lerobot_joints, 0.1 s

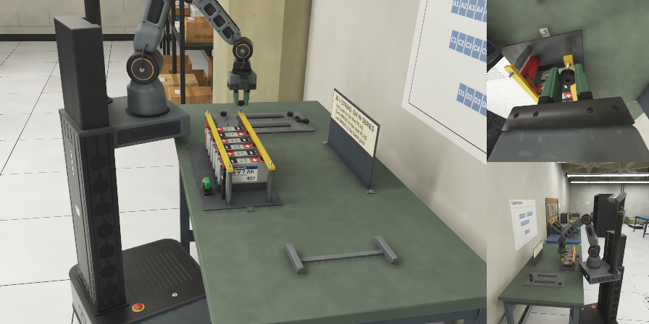R joints 33 10 130 0 41 -103, 340 -183 166, 0 0 -100, 94 -35 0, 24. Torso joints 579. Base. Camera -577 -1650 739, 49 76 -42, 85 -52 4
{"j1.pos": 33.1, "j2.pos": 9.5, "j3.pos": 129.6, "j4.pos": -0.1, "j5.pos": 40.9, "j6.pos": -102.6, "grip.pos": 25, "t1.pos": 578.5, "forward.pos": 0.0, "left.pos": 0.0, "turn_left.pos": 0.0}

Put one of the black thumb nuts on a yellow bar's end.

{"j1.pos": 33.1, "j2.pos": 9.9, "j3.pos": 129.7, "j4.pos": 0.1, "j5.pos": 40.1, "j6.pos": -102.7, "grip.pos": 0, "t1.pos": 578.5, "forward.pos": 0.0, "left.pos": 0.0, "turn_left.pos": 0.0}
